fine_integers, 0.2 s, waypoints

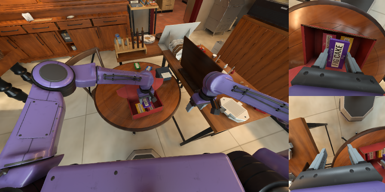R 360 -305 172, 0 0 -100, -16 99 0, 66. L 472 -36 100, 0 0 -100, -27 96 0, 54. Base. Head -4 55. Camera 122 -6 658, 57 -4 -82, -7 -100 0
35960,-30546,17184,2477,-31292,-6,6632,47204,-3553,10042,4229,-31128,-39,5356,0,0,0,-694,9591

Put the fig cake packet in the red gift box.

35961,-30510,17189,2478,-31290,1,6632,47231,-3389,5205,4214,-31122,99,5166,2,0,0,-707,9581
